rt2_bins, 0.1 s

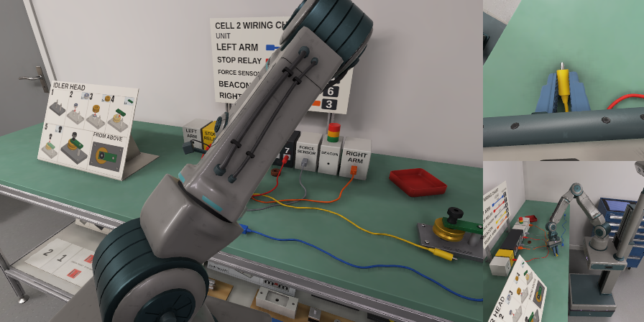R 429 127 16, -23 34 -91, 83 56 -1, 14. Base. Camera -127 -187 468, 84 30 -46, 32 -95 -2

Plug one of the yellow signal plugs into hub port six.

0 128 128 130 128 128 128 255 128 128 128
